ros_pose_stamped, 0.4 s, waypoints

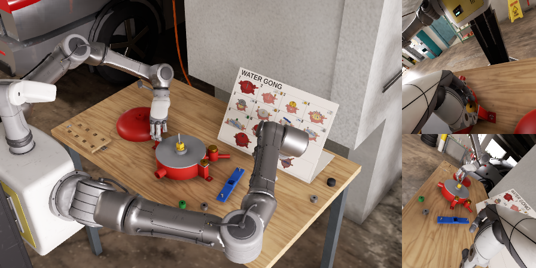R 613 -401 174, 0 1 -100, 39 92 1, 24, tips 15 23 122, 17 78 124, 7 47 80, -11 44 72. L 618 98 80, 0 1 -100, 79 62 1, 22, tips 15 -31 134, 26 -69 135, 6 -69 135, -11 -47 60. Base. Camera -378 -1061 1273, 57 54 -62, 66 -75 -3
right_pose: {position: {x: 0.6133, y: -0.4010, z: 0.1736}, orientation: {x: -0.199, y: -0.980, z: -0.003, w: 0.001}}
right_gripper: {position: 0.0238}
right_thumb: {thumb_x: 0.0151, thumb_y: 0.0225, thumb_z: 0.1218}
right_index: {index_x: 0.0172, index_y: 0.0782, index_z: 0.1236}
right_middle: {middle_x: 0.0069, middle_y: 0.0468, middle_z: 0.0802}
right_ring: {ring_x: -0.0107, ring_y: 0.0439, ring_z: 0.0715}
left_pose: {position: {x: 0.6183, y: 0.0981, z: 0.0797}, orientation: {x: -0.437, y: -0.899, z: -0.003, w: 0.001}}
left_gripper: {position: 0.0219}
left_thumb: {thumb_x: 0.0154, thumb_y: -0.0309, thumb_z: 0.1337}
left_index: {index_x: 0.0260, index_y: -0.0690, index_z: 0.1353}
left_middle: {middle_x: 0.0062, middle_y: -0.0690, middle_z: 0.1351}
left_ring: {ring_x: -0.0108, ring_y: -0.0468, ring_z: 0.0605}
base: {forward: 0.0000, left: 0.0000, turn_left: 0.000}

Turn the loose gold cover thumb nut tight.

right_pose: {position: {x: 0.6134, y: -0.4005, z: 0.1739}, orientation: {x: -0.199, y: -0.980, z: -0.003, w: 0.001}}
right_thumb: {thumb_x: 0.0144, thumb_y: 0.0225, thumb_z: 0.1217}
right_index: {index_x: 0.0172, index_y: 0.0784, index_z: 0.1236}
right_middle: {middle_x: 0.0069, middle_y: 0.0468, middle_z: 0.0803}
right_ring: {ring_x: -0.0107, ring_y: 0.0439, ring_z: 0.0716}
left_pose: {position: {x: 0.6180, y: 0.1010, z: 0.0801}, orientation: {x: -0.030, y: -1.000, z: -0.003, w: -0.001}}
left_gripper: {position: 0.0373}
left_thumb: {thumb_x: 0.0143, thumb_y: -0.0232, thumb_z: 0.1333}
left_index: {index_x: 0.0250, index_y: -0.0794, index_z: 0.1345}
left_middle: {middle_x: 0.0060, middle_y: -0.0771, middle_z: 0.1351}
left_ring: {ring_x: -0.0108, ring_y: -0.0448, ring_z: 0.0655}
